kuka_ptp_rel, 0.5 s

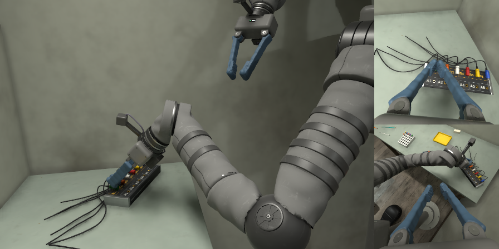R joints 157 -15 -130 102 32 37 -90, 327 270 316, -9 64 -76, 99 14 0, 20. L joints -1 47 7 118 48 -93 -109, 533 531 54, 63 35 -69, 49 -87 0, 0. Camera -161 899 417, 71 -65 -28, -69 -73 -5

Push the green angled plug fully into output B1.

R: PTP_REL {A1 0.08, A2 0.13, A3 0.06, A4 0.21, A5 0.06, A6 -0.12, A7 -0.03}
L: PTP_REL {A1 1.49, A2 0.36, A3 0.75, A4 0.69, A5 2.35, A6 -2.80, A7 0.31}
L: GRIP(0.2)
